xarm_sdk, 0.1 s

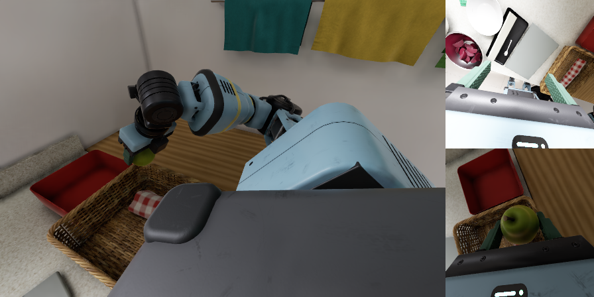R 429 -402 1085, 54 -17 -82, -31 -95 0, 66. L 484 122 1354, 0 0 -100, 0 -100 0, 110. Base. Head -72 36. Camera 109 -84 1390, 25 -77 -59, -95 -31 0
right.set_servo_cartesian([429.3, -402.1, 1084.8, -179.7, -34.8, -18.0])
right.set_gripper_position(511)
left.set_servo_cartesian([483.7, 122.3, 1354.1, 179.8, -0.2, 0.1])
left.set_gripper_position(850)
base.move(0.0, 0.0, 0.0)
head.move(-72.0, 36.1)

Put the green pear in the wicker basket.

right.set_servo_cartesian([436.5, -353.7, 1080.8, -180.0, -34.9, -14.8])
right.set_gripper_position(491)
left.set_servo_cartesian([483.5, 122.9, 1354.4, 179.7, -0.2, 0.1])
base.move(-0.1, 0.1, 0.0)
